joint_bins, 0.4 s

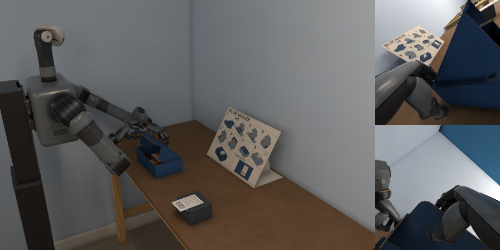R joints 32 16 -88 89 -72 -90 106, 463 102 999, 91 3 -40, 40 3 92, 41, tips 17 16 124, 26 74 125, 6 74 125, -13 40 67. L joints 38 54 -67 66 -36 30 95, 611 181 856, 10 -25 -96, -59 76 -26, 55, tips 16 -11 124, 27 -82 125, 6 -83 125, -13 -40 67. Torso joints 742. Base. Camera -122 -1599 1759, 42 82 -38, 89 -46 -2

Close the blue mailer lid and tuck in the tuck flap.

128 128 128 128 128 128 128 75 128 132 128 128 123 128 128 123 128 128 128 128 128 128 128 128 128 128 128 145 128 128 128 128 128 128 128 128 128 128 128 128 128 128 128 128
